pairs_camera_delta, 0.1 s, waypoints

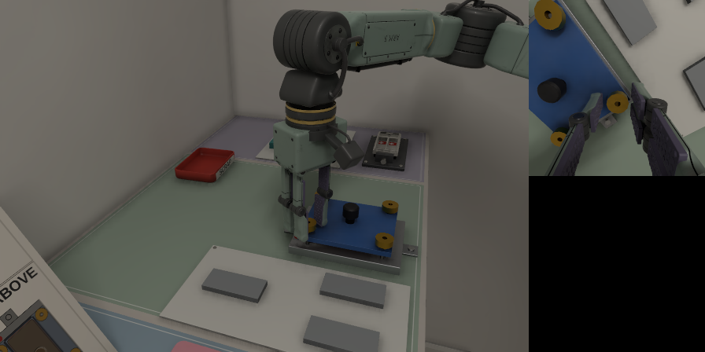R 64 61 583, 3 89 46, -83 28 -48, 34. Camera 1204, -3 -89 -46

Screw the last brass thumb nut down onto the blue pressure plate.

position x=-1 y=+0 z=+0 rotation rx=-1.2 ry=-34.7 rz=-18.0
